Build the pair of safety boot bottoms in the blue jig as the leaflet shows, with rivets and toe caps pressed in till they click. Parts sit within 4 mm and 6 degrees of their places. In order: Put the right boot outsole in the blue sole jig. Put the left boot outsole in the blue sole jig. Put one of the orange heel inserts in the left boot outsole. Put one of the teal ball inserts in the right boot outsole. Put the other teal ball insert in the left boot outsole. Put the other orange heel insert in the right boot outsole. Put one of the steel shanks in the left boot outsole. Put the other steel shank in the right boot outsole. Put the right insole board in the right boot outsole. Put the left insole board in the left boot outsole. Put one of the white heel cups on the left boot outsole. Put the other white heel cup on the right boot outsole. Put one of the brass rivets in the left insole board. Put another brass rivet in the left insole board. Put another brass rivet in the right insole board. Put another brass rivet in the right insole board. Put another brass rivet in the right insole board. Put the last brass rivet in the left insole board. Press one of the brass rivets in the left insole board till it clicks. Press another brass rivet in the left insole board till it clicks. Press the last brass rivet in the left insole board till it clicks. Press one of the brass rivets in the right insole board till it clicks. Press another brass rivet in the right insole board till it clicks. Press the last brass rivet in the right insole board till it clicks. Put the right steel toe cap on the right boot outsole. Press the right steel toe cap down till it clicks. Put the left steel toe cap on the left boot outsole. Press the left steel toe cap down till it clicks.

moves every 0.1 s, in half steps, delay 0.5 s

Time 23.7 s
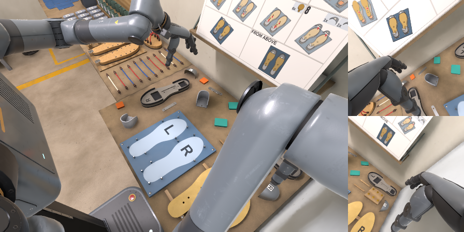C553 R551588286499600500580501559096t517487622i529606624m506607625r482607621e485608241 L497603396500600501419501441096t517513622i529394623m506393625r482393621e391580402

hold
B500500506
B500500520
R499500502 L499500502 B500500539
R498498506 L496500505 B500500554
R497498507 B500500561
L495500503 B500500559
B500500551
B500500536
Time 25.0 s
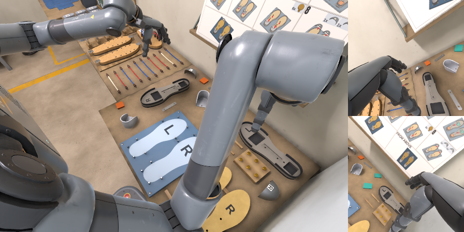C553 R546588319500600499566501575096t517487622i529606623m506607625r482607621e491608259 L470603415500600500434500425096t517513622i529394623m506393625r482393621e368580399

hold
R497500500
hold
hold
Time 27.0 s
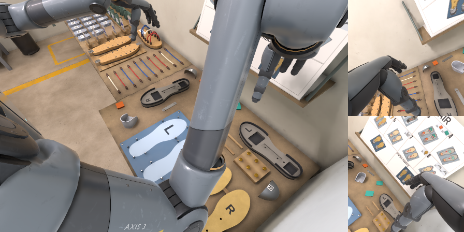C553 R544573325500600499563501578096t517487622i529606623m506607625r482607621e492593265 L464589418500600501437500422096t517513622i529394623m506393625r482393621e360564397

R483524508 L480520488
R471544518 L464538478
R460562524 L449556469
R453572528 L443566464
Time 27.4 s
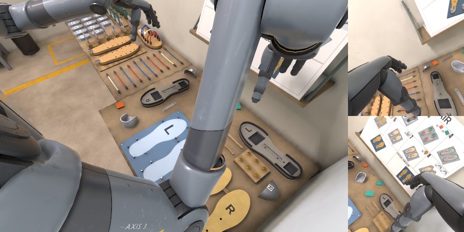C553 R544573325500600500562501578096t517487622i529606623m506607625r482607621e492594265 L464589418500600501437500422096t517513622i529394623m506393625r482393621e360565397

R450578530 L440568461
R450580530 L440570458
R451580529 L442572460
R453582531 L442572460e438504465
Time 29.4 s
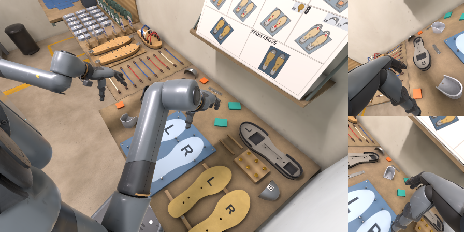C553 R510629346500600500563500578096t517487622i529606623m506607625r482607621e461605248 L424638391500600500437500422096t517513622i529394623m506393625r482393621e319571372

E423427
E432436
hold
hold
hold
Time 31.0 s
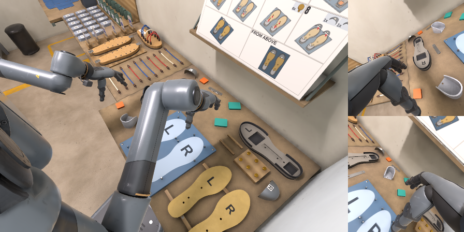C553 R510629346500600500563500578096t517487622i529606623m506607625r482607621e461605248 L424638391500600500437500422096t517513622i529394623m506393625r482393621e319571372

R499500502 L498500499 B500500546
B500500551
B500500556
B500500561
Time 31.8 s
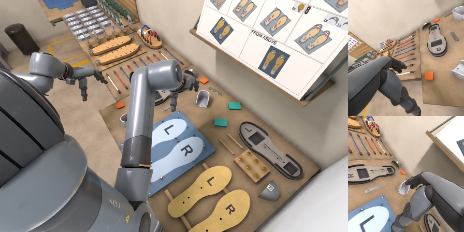C553 R496629367500600500547500588096t517487622i529606623m506607625r482607621e466605261 L402638394500600500453500412096t517513622i529394623m506393625r482393621e303571356

L500500500500498500500 B500500580
B500500582
B500500584
R500498500 B500500585
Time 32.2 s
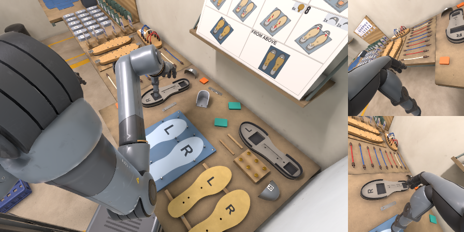C553 R477629385500600500528500596096t517487622i529606623m506607625r482607621e468605275 L380638393500600500471500404096t517513622i529394623m506393625r482393621e290571336

B500500585
B500500584
B500500583
B500500581
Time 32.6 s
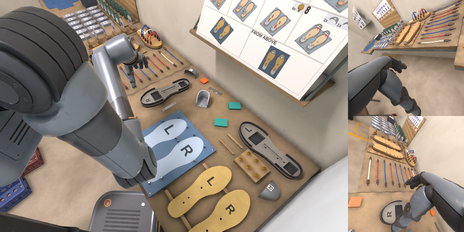C553 R449629401500600500505500600096t517487622i529606623m506607625r482607621e467605293 L353638385500600500496500400096t517513622i529394623m506393625r482393621e280571309

B500500579
B500500577
B500500574
B500500569
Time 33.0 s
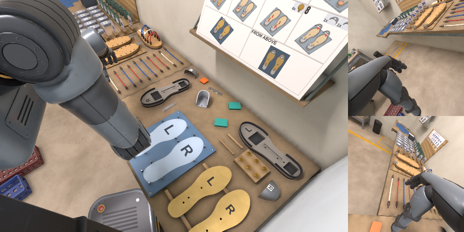C553 R413629411500600500476500597096t517487622i529606623m506607625r482607621e462605310 L325638369500600500524500403096t517513622i529394623m506393625r482393621e277571278

R502500500 B500500565
B500500560
B500500554
B500500548
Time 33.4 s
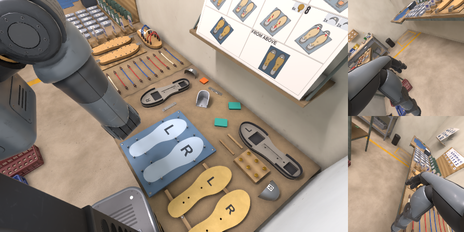C553 R381629411500600500454500589096t517487622i529606623m506607625r482607621e453605325 L306638349500600500547500412096t517513622i529394623m506393625r482393621e281571249

R502500501 B500500543
B500500537
L501498503 B500500530
L501498503500502500500 B500500524
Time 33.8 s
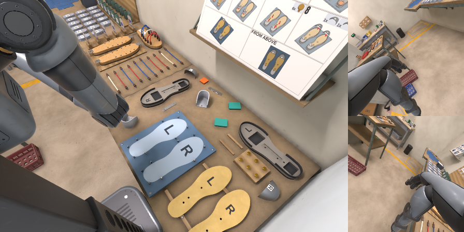C553 R359629407500600500439500579096t517487622i529606623m506607625r482607621e443605336 L296638333500600500561500421096t517513622i529394623m506393625r482393621e290571227

R502500501 B500500517
R504500502 L502500501 B500500510
B500500502
B502500494
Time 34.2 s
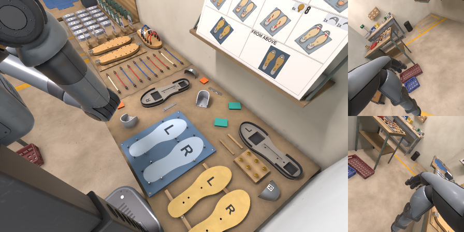C553 R341629400500600500428500570096t517487622i529606623m506607625r482607621e435605342 L289638318500600500572500431096t517513622i529394623m506393625r482393621e298571213

R500500500 B506500485
B509500476
R498502504 L497502505 B513500468
B516499461
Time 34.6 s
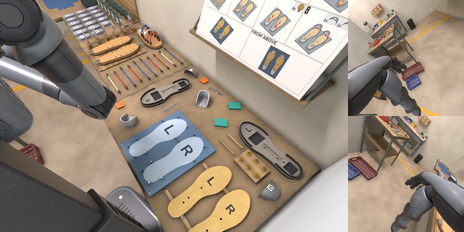C553 R336629397500600500425500566096t517487622i529606623m506607625r482607621e432605344 L288638313500600500575500433096t517513622i529394623m506393625r482393621e302571208

B519499454
B521499448
B524499443
R502500501 B527498436
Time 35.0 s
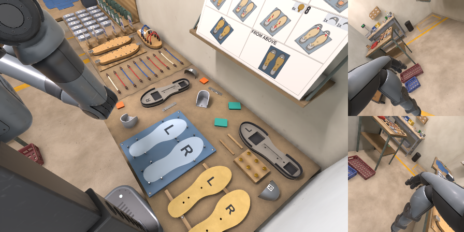C553 R340629402500600500428500570096t517487622i529606623m506607625r482607621e433605344 L288637320500600500571500430096t517513622i529394623m506393625r482393621e298571213

R501502502 B529498431
R502502502500502500500 L501500504 B530498427
R502502502 B532498425
B533497421
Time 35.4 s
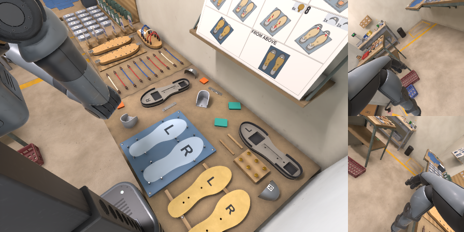C553 R350629413500600500438500578096t517487622i529606623m506607625r482607621e435605344 L288638339500600500562500422096t517513622i529394623m506393625r482393621e284572233

B533497419
B534497419
B534497420
B534497420
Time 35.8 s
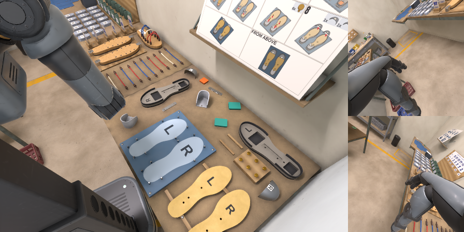C553 R370629429500600500456500590096t517487622i529606623m506607625r482607621e439605343 L294638369500600500544500410096t517513622i529394623m506393625r482393621e268572266

B533497422
B532497426
B530498429
R501498497 B529498432
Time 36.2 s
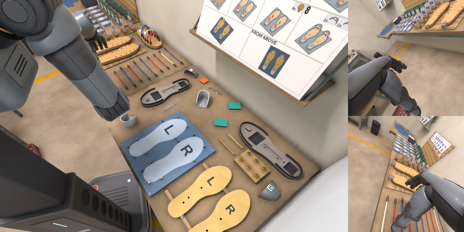C553 R402629443500600500482500598096t517487622i529606623m506607625r482607621e443605342 L312638407500600500518500402096t517513622i529394623m506393625r482393621e258572310

B527498436
B524498442
B521498450
B519498456
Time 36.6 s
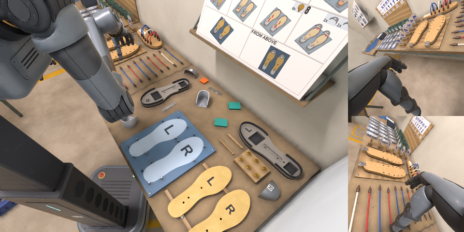C553 R431629448500600500506500600096t517487622i529606623m506607625r482607621e447605340 L335638434500600500494500400096t517513622i529394623m506393625r482393621e260572353

L498498497 B516499463
R497498500 B512499471
B509499478
B506499484
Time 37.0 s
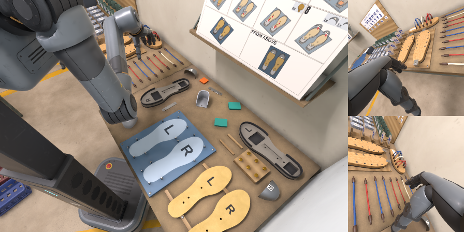C553 R452629447500600500523500597096t517487622i529606623m506607625r482607621e450605337 L355638450500600500477500403096t517513622i529394623m506393625r482393621e269572388

R497500500500498500500 L496500498
B500499492
B499499482
R500498497 L501498499 B500499467
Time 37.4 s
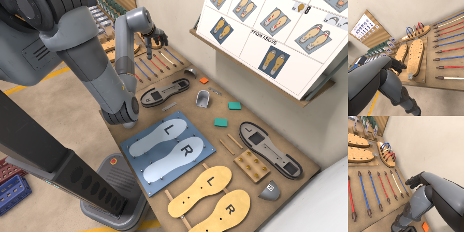C553 R466629445500600500534500594096t517487622i529606623m506607625r482607621e451605336 L370638459500600500466500406096t517513622i529394623m506393625r482393621e277572407

R503500497 B500499455
L506500500 B500499445
R504502498 B500499438
L501500498 B500499431
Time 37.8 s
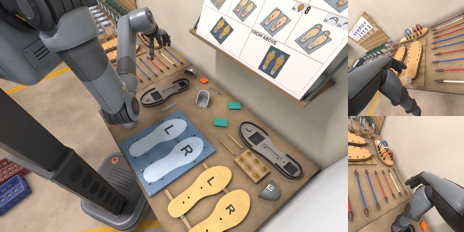C553 R470629444500600500537500593096t517487622i529606623m506607625r482607621e452605336 L374638460500600500463500407096t517513622i529394623m506393625r482393621e279571411

R500498497500502500500 B499499427
B499499425
B500499424
B500499426
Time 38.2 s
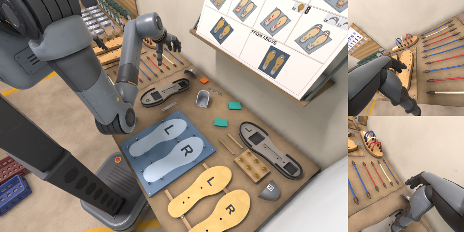C553 R483629430500600500550500587096t517487622i529606623m506607625r482607621e450605327 L390638460500600500450500413096t517513622i529394623m506393625r482393621e288572423

L502500501 B499499431
B499499438
B499499446
B499499456
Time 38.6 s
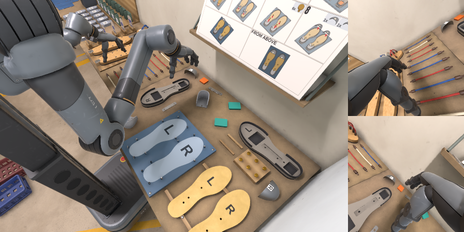C553 R496629408500600500566500575096t517487622i529606623m506607625r482607621e443605312 L412638456500600500434500425096t517513622i529394623m506393625r482393621e307572441

R500500502 L498500501 B499499468
B499499481
R499500504
R497500504500498500500 L498500502
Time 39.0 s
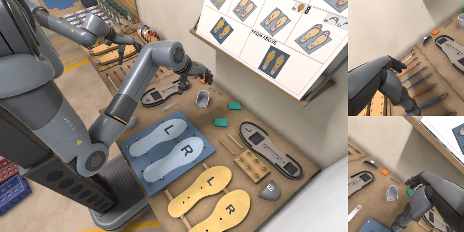C553 R508629380500600500582500558096t517487622i529606623m506607625r482607621e435605300 L437638446500600500419500442096t517513622i529394623m506393625r482393621e328572455

hold
R500498500
hold
hold
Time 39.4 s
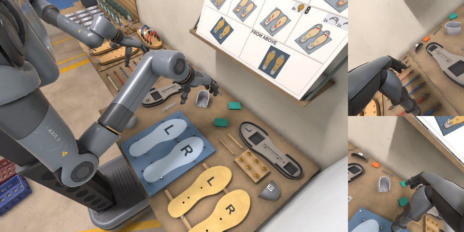C553 R510629369500600500586500551096t517487622i529606623m506607625r482607621e429605295 L445638441500600500414500449096t517513622i529394623m506393625r482393621e340572460

hold
hold
B500500500 E499503
E496520
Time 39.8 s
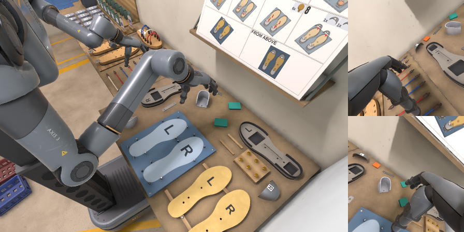C553 R509629370500600500586500551096t517487622i529606623m506607625r482607621e429605295 L444638441500600500414500449096t517513622i529394623m506393625r482393621e339572460

E491545
E487565
E487565
E491545
hold
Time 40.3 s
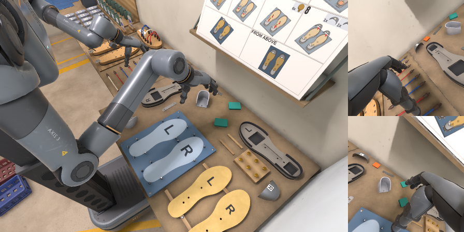C553 R510629370500600500586500552096t517487622i529606623m506607625r482607621e430605295 L444638441500600500414500449096t517513622i529394623m506393625r482393621e339572460

hold
hold
hold
hold
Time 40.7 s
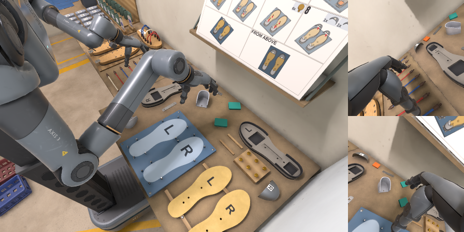C553 R510629370500600500586500552096t517487622i529606623m506607625r482607621e430605295 L444638441500600500414500449096t517513622i529394623m506393625r482393621e339572460

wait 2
Rr500498500
Rr502475501
Rr505446485
Rr504441460
Rr502462447
Rr501486465
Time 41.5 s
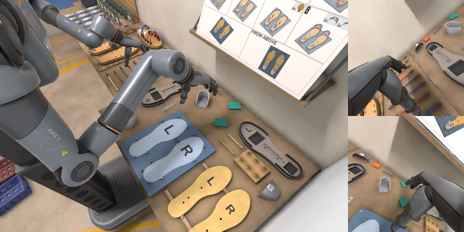C553 R510629370500600500586500552096t517487622i529606623m506607625r482607621e430605295 L444638441500600500414500449096t517513622i529394623m506393625r482393621e339572460

hold
Rr500500495
R500500502500498500500t500503501i500497501m500497500
R495506508500492500500t500505501i500496501m500495500
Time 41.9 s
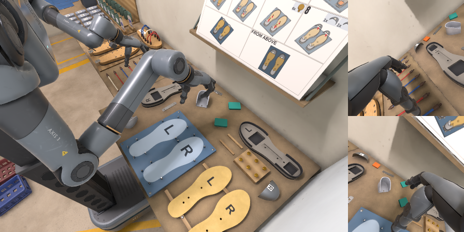C553 R510629370500600500586500552096t517487622i529606623m506607625r487546594e430605295 L444638441500600500414500449096t517513622i529394623m506393625r482393621e339572460

R488512517500484500500i500496501m500495500r500500499
R481518526500474500500t500508502i500496501m500494500r500500499
R476524536500466500500t500501500i500499500m500499500
R474526537500464500500t500499500
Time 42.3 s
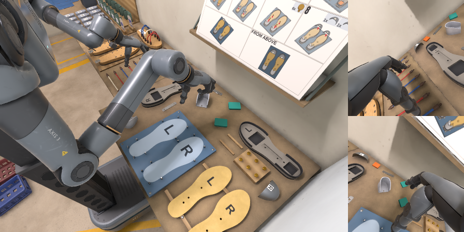C553 R510629370500600500586500552096t517487622i529606624m506607625r487540569e430605295 L444638441500600500414500449096t517513622i529394623m506393625r482393621e339572460

R473524539500464500500
R475524540500462500500i500501500
R476526538502462500500
R474526537502464500500
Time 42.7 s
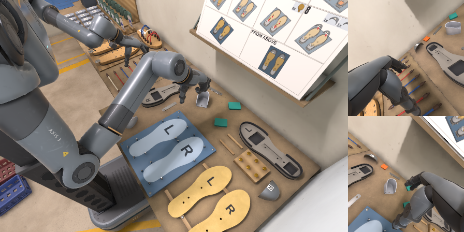C553 R506632374500600500577500564089t517494624i529601625m506600625r487540567e431604294 L444638441500600500414500449096t517513622i529394623m506393625r482393621e339572460

R473526539500464502500
R475524540500464500500
R474526537500464500500
R472526537500464502500
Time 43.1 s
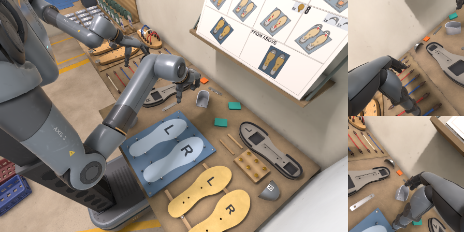C553 R501638383500600499556501583093t517492623i529601625m506601625r487540567e435603292 L444638441500600500414500449096t517513622i529394623m506393625r482393621e339572460

R474524537502464500500
R475524540502462500500
R473526539500462500500
R474524537500464500500
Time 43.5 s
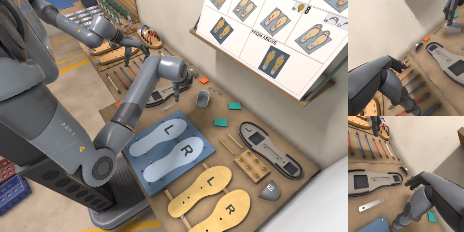C553 R495644391500600499531501595093t517492623i529601625m506601625r487540567e442602293 L444638441500600500414500449096t517513622i529394623m506393625r482393621e339572460

R474524537500464500500
R473524539500464500500
R473526539500464502500
R474526537500464502500
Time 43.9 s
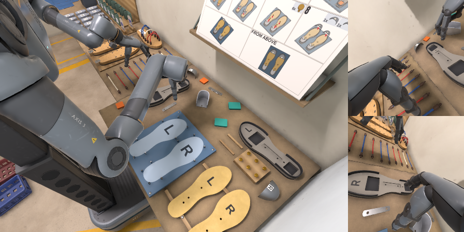C553 R490649399500600500506500600093t517492623i529601625m506601625r487540567e450600296 L444638441500600500414500449096t517513622i529394623m506393625r482393621e339572460

R476522536502466500500
R481518528502472500500
R486512519500480500500
R493506509
